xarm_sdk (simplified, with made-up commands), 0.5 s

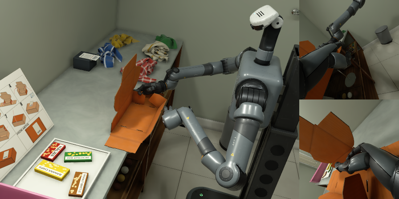R 558 -66 874, -4 100 -4, 99 3 -17, 67, tips 51 27 120, 25 68 123, 6 153 101, -22 144 97. L 378 49 802, 8 -33 -94, -21 92 -34, 55, tips 35 -77 99, 33 -143 97, 6 -155 100, -22 -144 97. Base. Camera 192 1368 1723, 20 -84 -51, -95 -29 11
right.set_servo_cartesian([558.4, -66.4, 874.3, -104.9, -80.0, 17.0])
right.set_gripper_position(590)
right.move_thumb(50.9, 27.2, 120.0)
right.move_index(25.5, 68.1, 123.3)
right.move_middle(5.6, 152.6, 101.3)
right.move_ring(-21.9, 144.4, 97.2)
left.set_servo_cartesian([377.7, 49.1, 802.3, -160.3, 0.4, -167.2])
left.set_gripper_position(490)
left.move_thumb(35.3, -76.8, 98.7)
left.move_index(33.3, -142.6, 96.6)
left.move_middle(5.6, -154.7, 99.7)
left.move_ring(-21.8, -143.9, 96.7)
base.move(0.0, 0.0, 0.0)

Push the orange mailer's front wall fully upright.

right.set_servo_cartesian([557.7, -67.9, 864.2, -100.5, -78.2, 12.7])
right.set_gripper_position(594)
right.move_thumb(50.9, 26.3, 120.0)
right.move_index(25.0, 67.7, 122.9)
right.move_ring(-22.3, 144.4, 97.2)
left.set_servo_cartesian([415.2, 34.1, 813.5, -160.5, 0.3, -166.4])
left.set_gripper_position(492)
left.move_thumb(35.1, -76.8, 99.0)
left.move_index(33.3, -142.0, 96.5)
left.move_middle(5.6, -154.8, 99.1)
left.move_ring(-21.8, -141.2, 101.6)
